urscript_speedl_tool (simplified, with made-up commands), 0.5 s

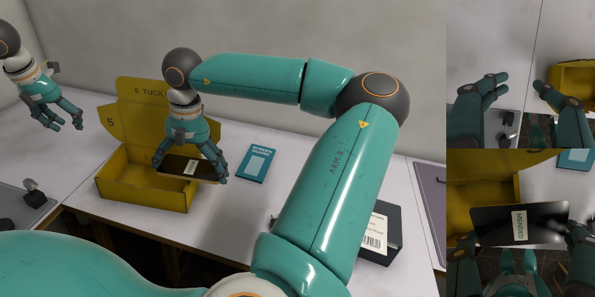R -64 434 471, 0 100 0, 97 0 -22, 126, tips 0 -79 143, 12 79 144, -12 80 143. L -374 400 592, 14 96 26, 97 -8 -22, 40, tips 0 29 145, 12 -28 147, -12 -28 146. Base. Camera 537, 1 62 78, 100 -2 0

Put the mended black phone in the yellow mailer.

right: speedl(in_tool([0.009, -0.186, 0.009, 0.00, -0.01, -0.04]), a=5)
right: rq_move(0)
right: set_thumb([0.000, 0.000, 0.000])
right: set_index([0.000, 0.000, 0.000])
right: set_middle([0.000, 0.000, 0.000])
left: speedl(in_tool([0.000, 0.000, 0.000, 0.00, 0.00, 0.00]), a=5)
left: rq_move(174)
left: set_thumb([0.000, 0.000, 0.000])
left: set_index([0.000, 0.000, 0.000])
left: set_middle([0.000, 0.000, 0.000])
set_base([0.000, 0.000, 0.000])
